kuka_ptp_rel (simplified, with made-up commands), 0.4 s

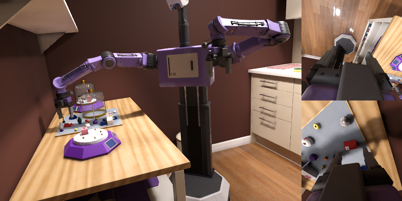R joints 108 37 -37 43 50 -77 -54, 470 -692 78, 0 0 -100, 31 -95 0, 68. L joints 149 68 57 128 79 119 -120, 361 250 303, 0 0 -100, 71 -71 0, 94. Torso joints 759. Base. Camera 1424 390 459, -87 -42 -24, -41 91 -10

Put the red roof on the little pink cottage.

R: PTP_REL {A1 -4.07, A2 0.57, A3 2.52, A4 -1.50, A5 0.02, A6 2.29, A7 -2.50}
